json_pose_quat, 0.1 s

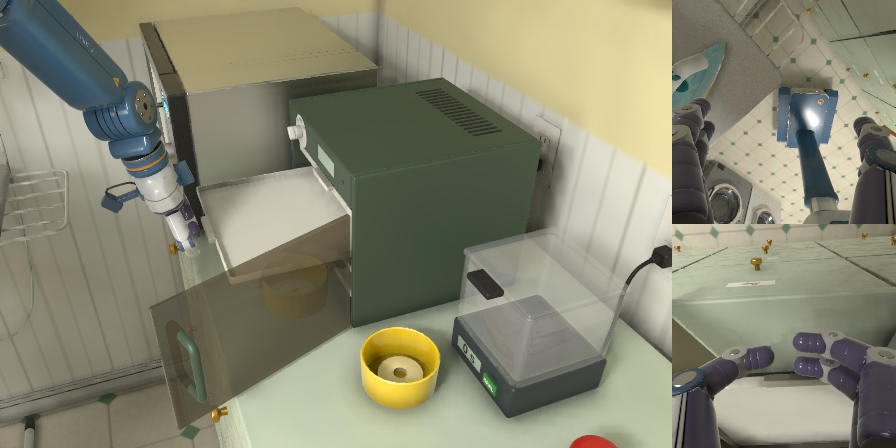R 531 -254 128, 18 -18 -97, 71 70 0, 15, tips 0 -17 130, 12 15 131, -12 15 131. L 546 225 326, 0 0 -100, 0 -100 0, 126, tips 0 75 145, 12 -74 147, -12 -74 147. Camera -63 -770 657, 76 35 -55, 41 -91 -1
{"right": {"position": [0.531, -0.254, 0.128], "rotation": [0.119, 0.382, 0.915, -0.048], "gripper": 0.015, "thumb": [0.000, -0.017, 0.130], "index": [0.012, 0.015, 0.131], "middle": [-0.012, 0.015, 0.131]}, "left": {"position": [0.546, 0.225, 0.326], "rotation": [0.001, -1.000, 0.000, 0.002], "gripper": 0.126, "thumb": [0.000, 0.075, 0.145], "index": [0.012, -0.074, 0.147], "middle": [-0.012, -0.074, 0.147]}}

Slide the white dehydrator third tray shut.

{"right": {"position": [0.550, -0.273, 0.127], "rotation": [0.125, 0.378, 0.916, -0.053], "thumb": [0.000, -0.017, 0.129]}}
